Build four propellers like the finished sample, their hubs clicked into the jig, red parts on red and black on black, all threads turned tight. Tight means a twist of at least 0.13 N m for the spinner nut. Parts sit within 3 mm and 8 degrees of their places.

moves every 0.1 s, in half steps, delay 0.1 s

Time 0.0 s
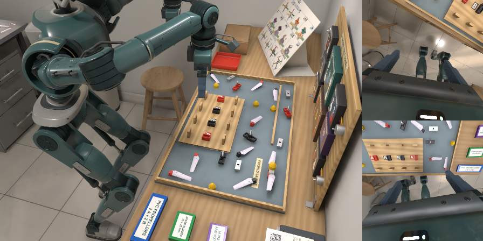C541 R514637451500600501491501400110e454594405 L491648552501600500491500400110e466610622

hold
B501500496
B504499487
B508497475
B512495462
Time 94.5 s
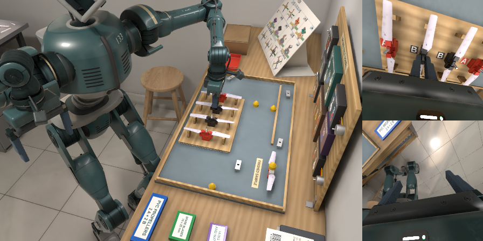C541 R416637388500600500435500424110e347610375 L530693495500600500470500405011e528626570

hold
hold
L502502502500500500510
L502502502500500500509
hold
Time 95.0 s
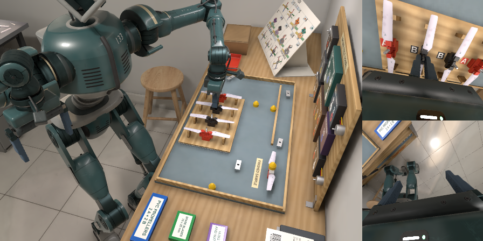C541 R416637388500600500435500424110e347610375 L530693496500600499470499405011e527626571

hold
L500490500
L500474500
L503460508
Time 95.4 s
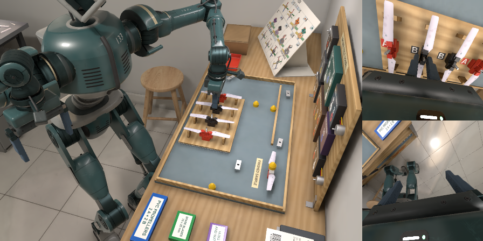C541 R416637388500600500435500424110e347610375 L530693496500600499470499405020e527626571

L508454521502496500500
L518462551502482500500
L531478584500462500500
L539494609500448500508
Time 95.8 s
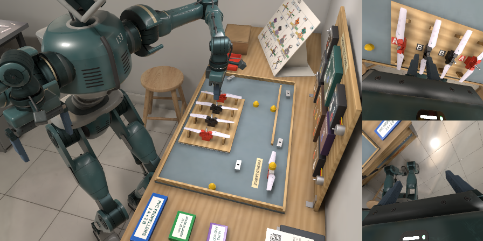C541 R416637388500600500435500424110e347610375 L532684501500600500475500403020e523625576

L543504619500442500500e409500573
L545508619500440500500e414502559
L545512619500440500500e423502546
L543516619502440500500e434498533
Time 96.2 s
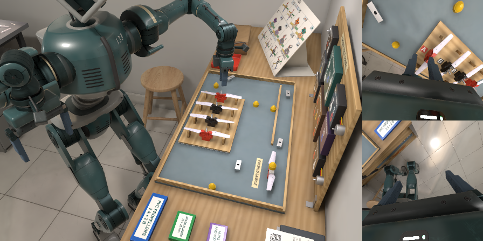C541 R416637388500600501435500424110e348611375 L541684525500600499515499401028e504624591

L543522619502440502500e444500526
L540524609500446500500e459500517
L533528594500458500500e471500512
L523530566502472500500e487500507
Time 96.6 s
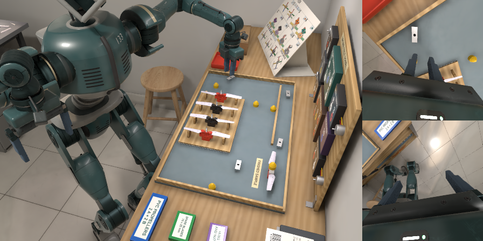C541 R416637388500600501435500424110e347610375 L550688549500600499554500416028e492624597

L513530535e498500502
L507522513e504500500
L502512504500500500500e504500500
Le500502500
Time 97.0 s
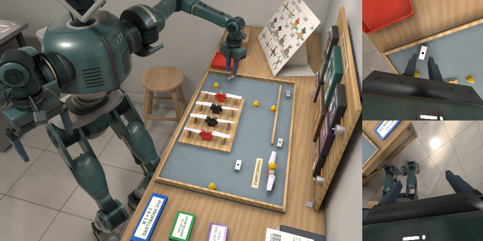C541 R416637388500600500435500424110e347610375 L554694559499600500564500423028e491624597

hold
hold
L500518500
L502536500502500498500
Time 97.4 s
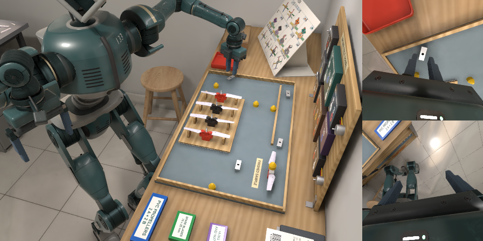C541 R416637388500600500435500424110e348610375 L554695559499600500564500424028e491624597

L502544500
L500540500
L500524500
hold
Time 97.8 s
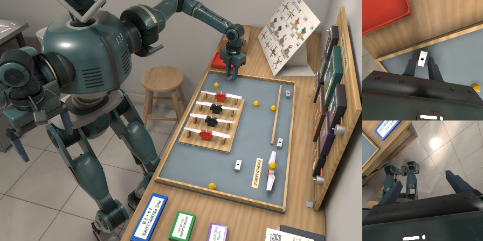C541 R416637388500600500435500424110e348610375 L554703559500600501564500424028e493624597

hold
L500500500500500500472
hold
hold
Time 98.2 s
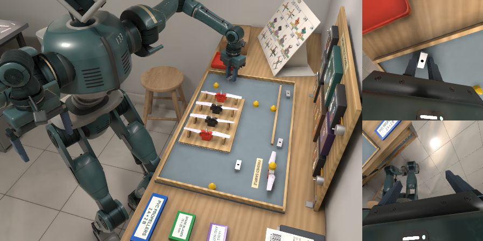C541 R416637388500600500435500424110e348610375 L554704559500600501564500424022e493624597

hold
hold
hold
L498478498
L497456492500506500500
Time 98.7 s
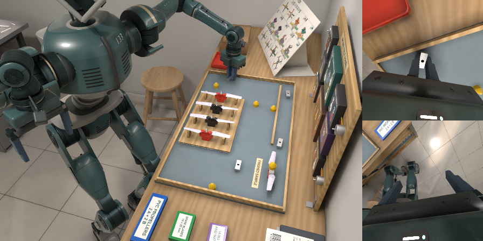C541 R416637388500600500435500424110e348610375 L554704559500600501564500424015e493624596

L487434465500530500500e490502503
L477424432500554500500e504504502
L466430402500572498500e521502492
L457448385500580500500e543500485
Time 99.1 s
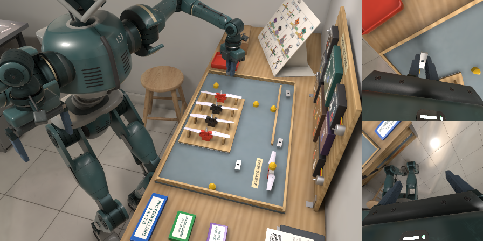C541 R416637389500600500435500424110e347610375 L552691552501600500548500412015e492624597

L454464375498582500500e560502473
L456474377498580500500e571502464
L462488393498566500500e571500460
L467504412500550500500e563500459
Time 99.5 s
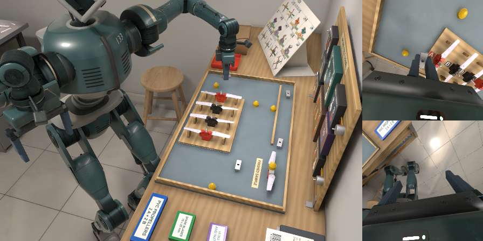C541 R416638388500600500435500424110e347610375 L544683530502600500499500400015e503624592

L480520447500528500500
L492526477
L500520494
hold
